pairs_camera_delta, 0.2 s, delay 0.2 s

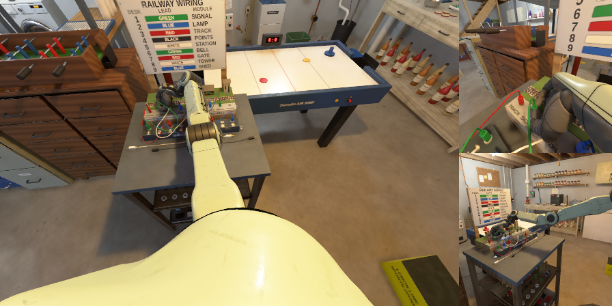R -360 -228 890, -52 71 48, -53 -70 47, 0, tips 22 43 128, 24 68 131, 8 54 75, -14 52 67. Base. Camera 668, 0 -58 -81

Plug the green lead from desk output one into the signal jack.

position x=-2 y=+12 z=+14 rotation rx=-0.3 ry=+0.1 rz=-0.1 thumb thumb_x=+4 thumb_y=+20 thumb_z=-11 index index_x=+5 index_y=-21 index_z=-14 middle middle_x=+0 middle_y=+0 middle_z=+0 ring ring_x=+0 ring_y=+0 ring_z=+0 | base forward=+0 left=+0 turn_left=+0.0
